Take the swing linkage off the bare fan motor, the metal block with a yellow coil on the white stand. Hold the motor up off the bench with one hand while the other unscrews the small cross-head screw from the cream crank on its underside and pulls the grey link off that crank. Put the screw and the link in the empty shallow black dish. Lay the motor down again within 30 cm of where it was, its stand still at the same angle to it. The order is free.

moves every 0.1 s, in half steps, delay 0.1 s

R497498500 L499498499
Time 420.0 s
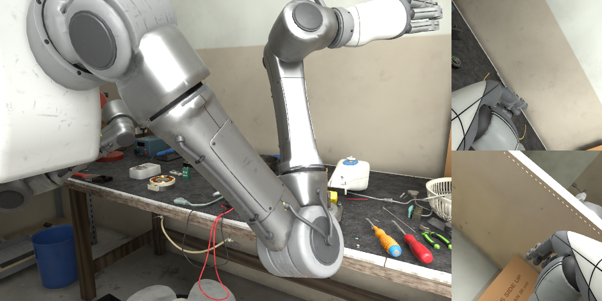C513 R579473418560500580579486441104t509490633i525612635m507613635r489613631e525560366 L475527514600499492492480402104t509510633i525388635m506387635r489387631e354571465

R496498501499498499500t501503501i500497501m500496500r500496500 L499498499503502500500t501496501i500504501m500504500r500504500
R497500506497496500500t501507501i500493501m500493500r500493500 L499498499507504499500t501493501i500507501m500507500r500507500
R496502513492490500500t502510500i500490500m500490500r500490500 L500496500514506500500t502490500i500510500m500510500r500510500
R493506521487486498500t502510500i500490499m500489500r500490500 L503496500521510502500t502490500i500510500m500511500r500510500
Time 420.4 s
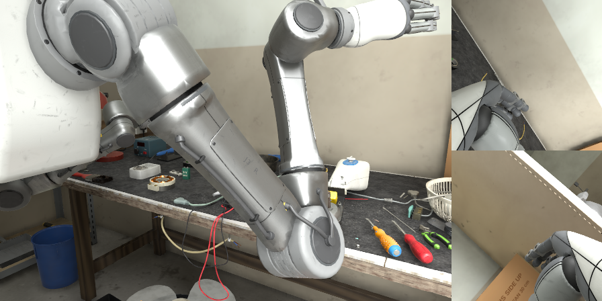C513 R579474419558501581581485443096t510495634i525606636m506607635r489608631e525560365 L475527513599499490490483402095t510504634i525394636m506393635r489392631e353570466

R491508528484482498500t502509499i500491499m500489500r500489500 L506494500530514502500t502491500i500510500m500511500r500511500
R490510532483478500500t501509500i500491500m500489500r500489500 L508494500535516502500t502491500i500510500m500511500r500511500
R491512534479478501500t502510500i500490500m500490500r500489500 L507494499535518502500t502490500i500510500m500511500r500511500
R491514531477478500500t502510500i500490500m500489500r500490500e523480466 L507496499535518502500t502490500i500510500m500511500r500511500
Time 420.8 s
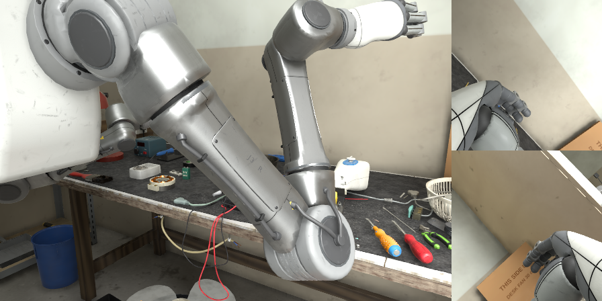C513 R577476426547511588587478456070t512507634i525594635m506593635r489593631e527559361 L477527513598504480480504402069t512492634i525407636m506407635r489406631e350567471

R490518530477480500500t502511500i500490500m500489500r500490500e523480466 L504496499535518502500t502490500i500510500m500511500r500511500
R490520527476480501500t502510500i500490500m500495500r500495500e523478469 L503498497535518502500t501491500i500504500m500505500r500505500
R490522527476482501500t500503500i500495500m500495500r500495500e523476475 L501500499535518502500t500497500i500505500m500504500r500505500
R490522524475484502500t500502500i500496500m500496500r500496500e522476476 L500500500535518502500t500498500m500502500
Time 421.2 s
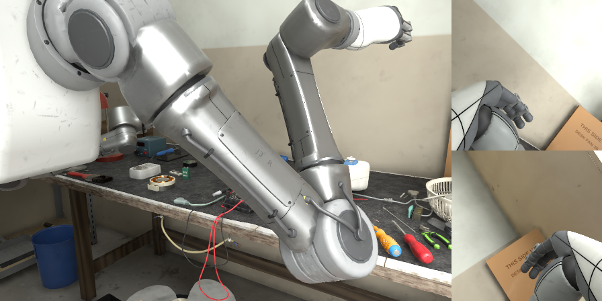C513 R575481433534526590592473473046t514520634i525581635m506582635r489583631e531555355 L478527512595512470468528409047t513480634i525417636m506418635r489417631e345561479

R491526523475484502500t500498500i501500500m500499500e522476476 L500502500535520505500t500498500r500502500
R491526520475484502500t500508499i500495499m500499499 L499502499535520505500t501489498i500507498m500504499
R493532515473486504500t500501500i500499500m500499500 L497506500535518505500t500498500i500501500m500501500
R494532514473488504500t500501500m500499500 L496506501534518503500i500499500
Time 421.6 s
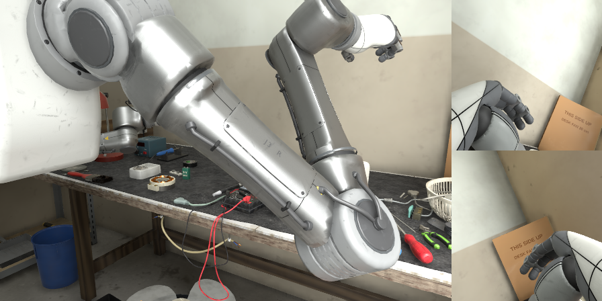C513 R573488437523542587595471489040t514523633i525577635m506580635r489579631e536550350 L478528512590523462455548424036t515474633i525423635m506422635r489420631e342552488

R494534511472490505500t500509499i499495500m500496500 L494506500534520503500
R497534508470490504500t500500501i500501500m500499500 L493506501535520505500m500499500
R497536506470492504500m500501500 L491508503534520506500t500501500
R500536503472494505500m500502500 L491508503534520506500
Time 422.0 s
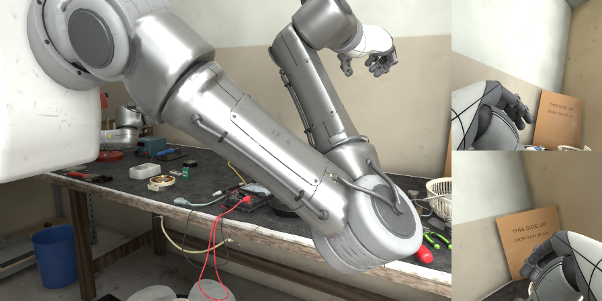C513 R572496439516560578596473501035t515526634i525576635m506577635r489579631e540545346 L477530512583536458445563445041t514477634i525421635m506421635r489420631e340544495

R501538499472496505500t500498500 L489510506534520506500
R504538496472496505500 L487512507534520506500
R504540493469498505500e520468489 L486512508534522506500
R504538490470500507500 L484512510532522508500
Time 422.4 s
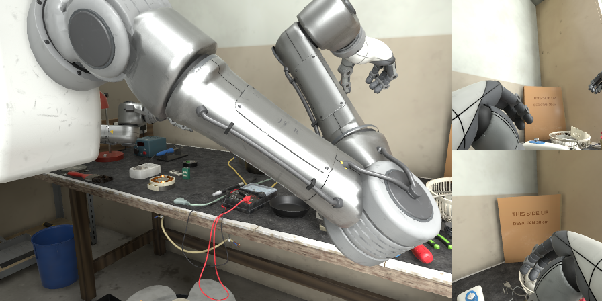C513 R573505439511575565597478509040t514523634i525579635m506579635r489579631e543540344 L475534514575550457436571470041t514478634i525420635m506420635r489420631e340534502

R507538485470502507500 L483512511534522509500e508454528
R509540483470502507500 L480514511532520510500e511458526
R510538479470504507500 L477514514532522510500
R512538478470506507500 L474514517532522510500
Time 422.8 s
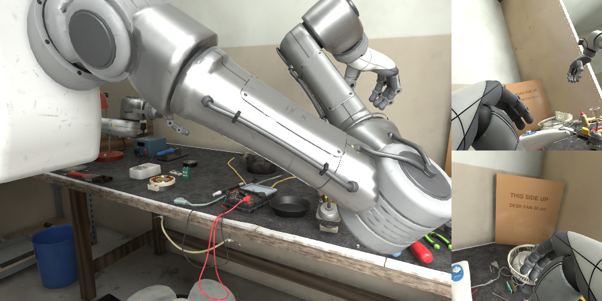C513 R575514436508588547598485512040t514523634i525579635m506579635r489579631e546534342 L471537516565564460429570497042t514478634i525420635m506420635r489420631e341525508

R513536473472508505500e516468490 L473512521531522512500
R513536470473508507500e520452480 L471512522531522512500
R515532466473510507500e523442472 L470512524530524513500
R515532463473512507500e522442473 L466512525530524513500
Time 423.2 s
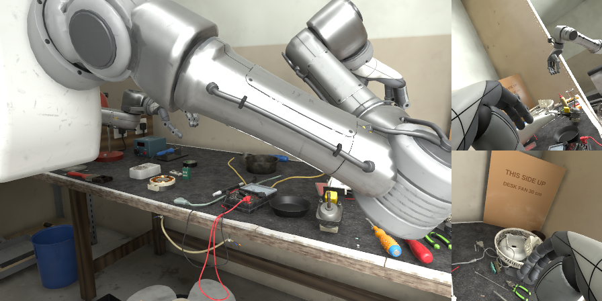C513 R577523429506596529599491509040t514523634i525579635m506579635r489579631e549528339 L465541521554577466426563524042t514478634i525420635m506420635r489420631e342516512

R516530462473512507500e520440478 L463508528529524516500
R516528459473514507500e519438482 L460508531529524516500
R515530463476514507500e516444485 L457506533528524517500
R516536471479512507500e511456489 L454506536527524519500
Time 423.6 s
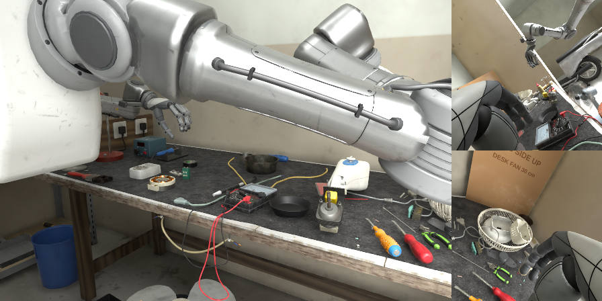C513 R581529421503599510600497500040t514523634i525579635m506579635r489579631e553516333 L457544527541588475426548548042t514478634i525420635m506420635r489420631e344507516

R516548485486508505500e509464492 L450502540525522520500
R516560499491506503500e507476499 L446500542524522522500
R514572512e501506510 L440496542524524524500
R514576520e497532520 L437492544522524526500
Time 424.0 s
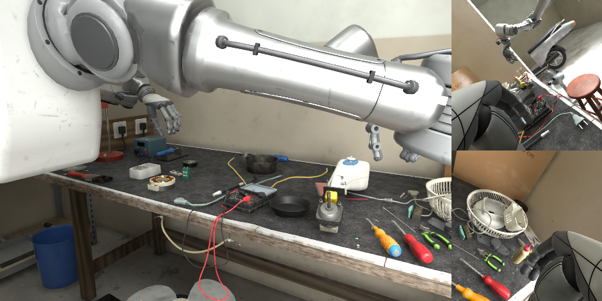C513 R584541418500600500600500495040t514523634i525579635m506579635r489579631e555508331 L446545536524596486430527566042t514478634i525420635m506420635r489420631e347497518

R515576521 L434488544519522526500
R514570520 L434488542517518526500
R508556517 L444486535512514521500
R506538511 L461488524510510516500
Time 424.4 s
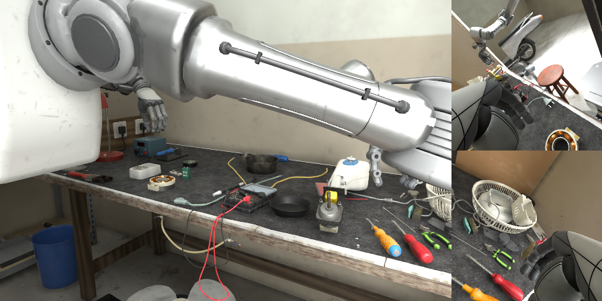C513 R587554422500600500600500495040t514523634i525579635m506579635r489579631e554515335 L434544545508600496437508577042t514478634i525420635m506420635r489420631e348488520

R503520506 L479494512506506509500
hold
hold
hold
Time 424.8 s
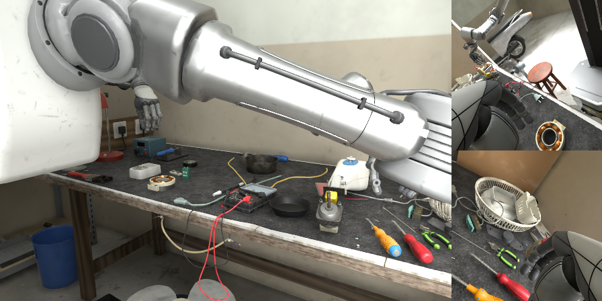C513 R588560424500600500600500495040t514523634i525579635m506579635r489579631e553518336 L428543549501600500440500580042t514478634i525420635m506420635r489420631e349485520

hold
hold
R497496497 L497498497
hold
L497498497
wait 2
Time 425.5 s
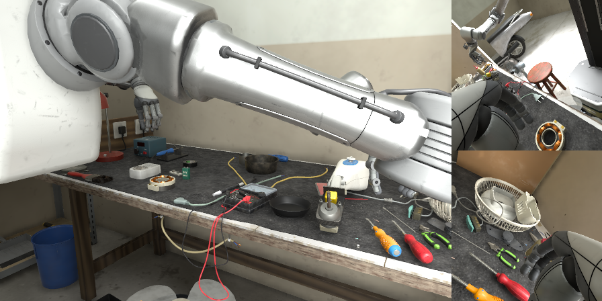C513 R588560424500600500600500495040t514523634i525579635m506579635r489579631e553518336 L428543548501600500440500580042t514478634i525420635m506420635r489420631e349485520

R499502499
R499508499
R499518499
R499524499
R499532499
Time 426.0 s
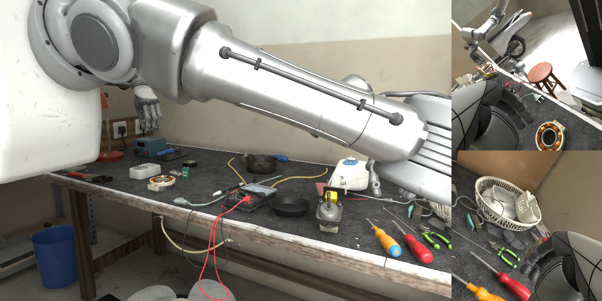C513 R588561424500600500600500495040t514523634i525579635m506579635r489579631e553519336 L428543548501600500440500580042t514478634i525420635m506420635r489420631e349485520

R499538501
R497542500
R499540499e494516506
R499536499e494512506
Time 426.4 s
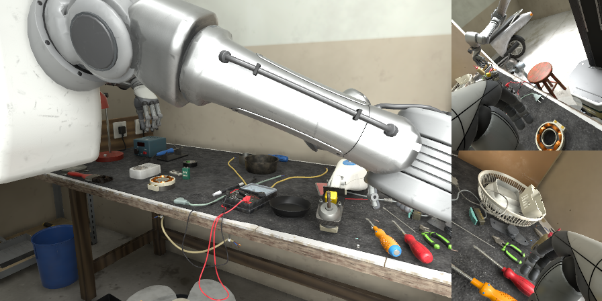C513 R588570424500600500600500495040t514523634i525579635m506579635r489579631e551523336 L428543548501600500440500580042t514478634i525420635m506420635r489420631e349485520

R500530500
R499522499
R499514499
hold
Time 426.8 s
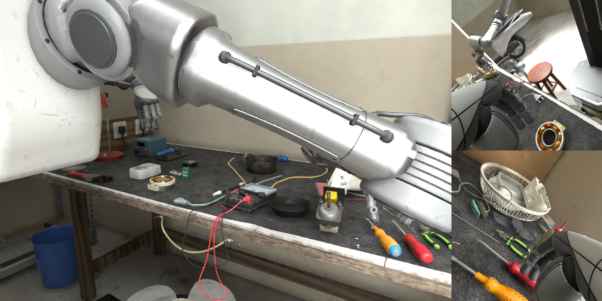C513 R588576424500600500600500495040t514523634i525579635m506579635r489579631e550525336 L428543548501600500440500580042t514478634i525420635m506420635r489420631e349485520

hold
R499498499
hold
R499500499
R499504499
R499508499
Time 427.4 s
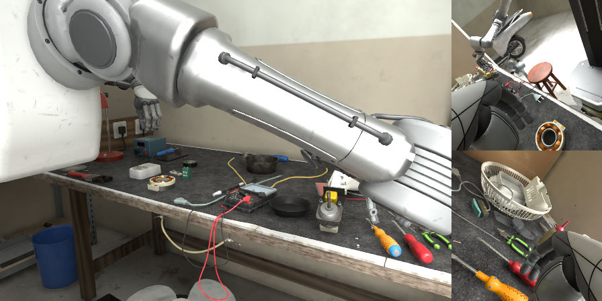C513 R588577424500600500600500495040t514523634i525579635m506579635r489579631e550526336 L428543548501600500440500580042t514478634i525420635m506420635r489420631e349485520

R501516499
R501524499
R501530499
R500528500
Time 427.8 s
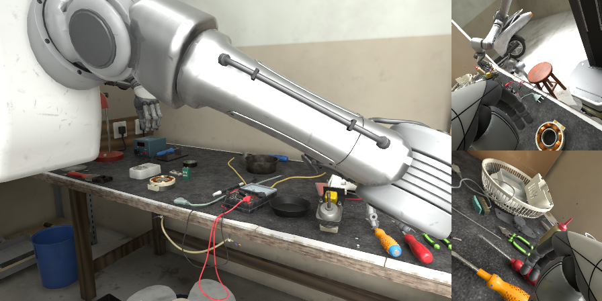C513 R589581424500600500600500495040t514523634i525579635m506579635r489579631e549527337 L428543548501600500440500580042t514478634i525420635m506420635r489420631e349485520

R500522497
R499514499
hold
hold
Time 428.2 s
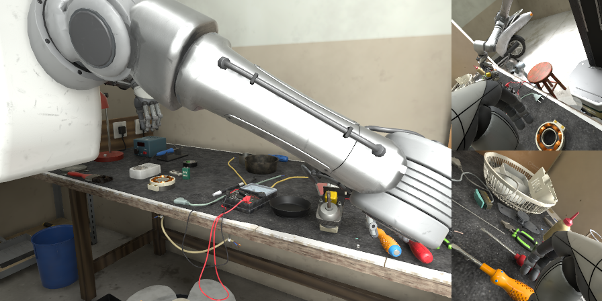C513 R589586424500600500600500495040t514523634i525579635m506579635r489579631e548530337 L428543548501600500440500580042t514478634i525420635m506420635r489420631e349485520

hold
R499500499
R499504499
R499508499
R499508499
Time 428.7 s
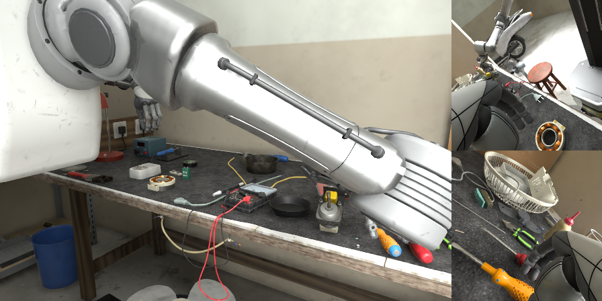C513 R589587425500600500600500495040t514523634i525579635m506579635r489579631e548530337 L428543548501600500440500580042t514478634i525420635m506420635r489420631e349485520

R499508499
R499506499
R499506499
R499508499
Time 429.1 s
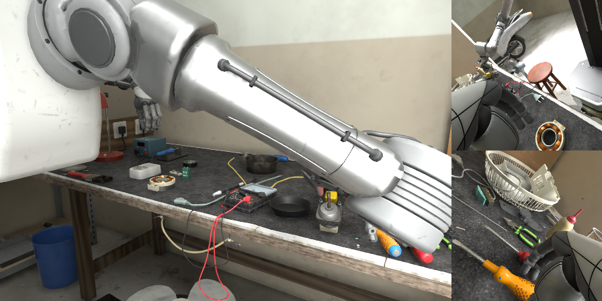C513 R589589425500600500600500495040t514523634i525579635m506579635r489579631e547531337 L428543548501600500440500580042t514478634i525420635m506420635r489420631e349485520

R499508499
R500508500
R500508500
R499508499
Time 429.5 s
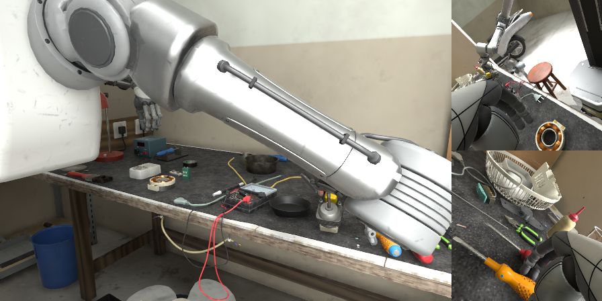C513 R589590425500600500600500495040t514523634i525579635m506579635r489579631e547532337 L428543548501600500440500580042t514478634i525420635m506420635r489420631e349485520

R499498499
hold
hold
hold
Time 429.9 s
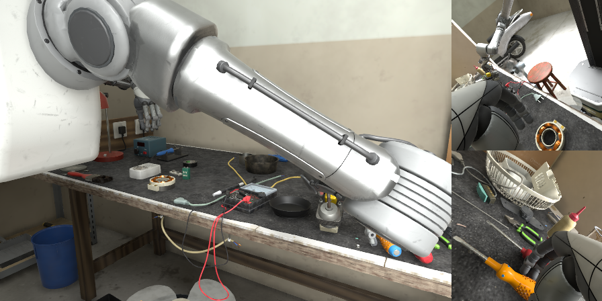C513 R589591425500600500600500495040t514523634i525579635m506579635r489579631e546532338 L428543548501600500440500580042t514478634i525420635m506420635r489420631e349485520

hold
hold
R500492497t500501500r500499500
R500488497499500501500t501505500i500496500m500497500r500496500
R500488497m500496500r500495500
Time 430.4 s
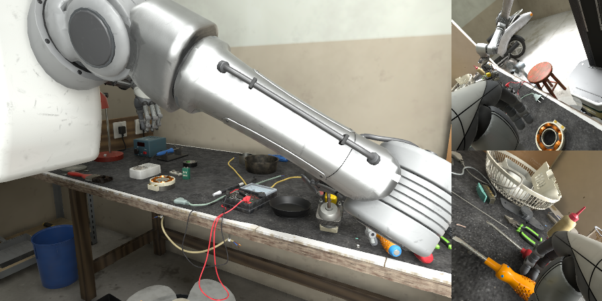C513 R589590424500600500600500495040t514523634i525579635m506579635r489579631e546532337 L428543548501600500440500580042t514478634i525420635m506420635r489420631e349485520

Rt501505500i500496500m500496500r500495500
Rt501504500i500496500m500496500r500495500
Rt501504500i500496500m500496500r500495500
Rt501504500i500496500m500496500r500495500
